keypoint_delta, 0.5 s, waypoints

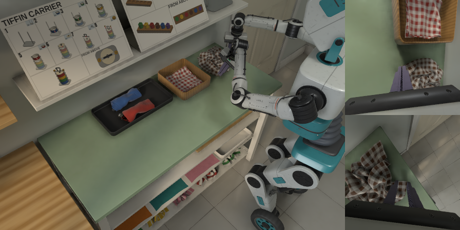R 374 1148 1541, -2 100 0, 100 2 -6, 30. L 285 1123 1355, -25 93 28, -67 -37 64, 2. Base. Camera 1942, 0 74 67, 100 0 0

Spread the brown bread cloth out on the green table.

R494503500518500500478500502 L500500500503502498497499504 B500500500
